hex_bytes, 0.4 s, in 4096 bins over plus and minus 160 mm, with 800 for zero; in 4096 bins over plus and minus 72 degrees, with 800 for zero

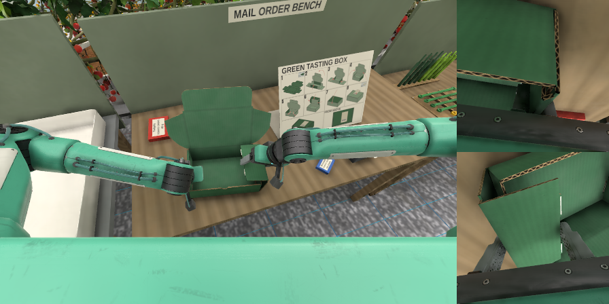R 89 561 342, -41 87 28, -91 -40 -8, 74. L -143 609 329, -6 85 53, -99 0 -11, 9. Base. Head 0 55. Camera 640, 0 82 57, 100 0 0

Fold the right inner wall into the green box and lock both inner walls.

82A7CD8B998B75176270C801805800800800800F46800800800800800
